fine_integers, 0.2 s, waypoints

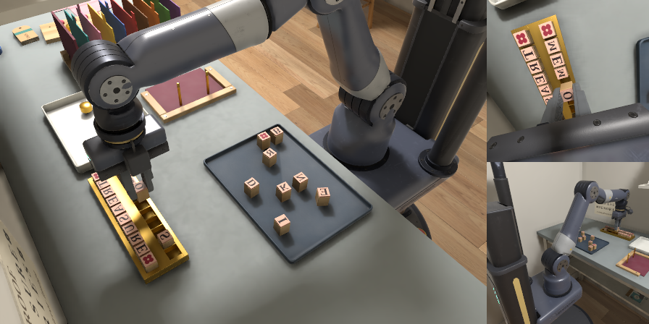R 599 -24 862, 0 1 -100, -100 0 0, 19. Base. Camera 706 423 1390, -39 -55 -74, -82 58 0
59900,-2368,86238,-22156,22212,130,1909,0,0,0

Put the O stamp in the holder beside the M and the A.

60351,-2648,86204,-22113,22259,114,1509,5,1,0
